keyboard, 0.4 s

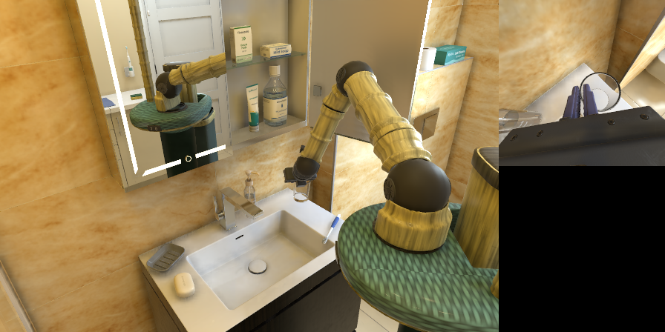R 146 673 1159, -9 67 74, 99 0 12, 7. Camera 809, -2 46 89, 100 5 0

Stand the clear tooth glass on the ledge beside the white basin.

> f14 w1 x7
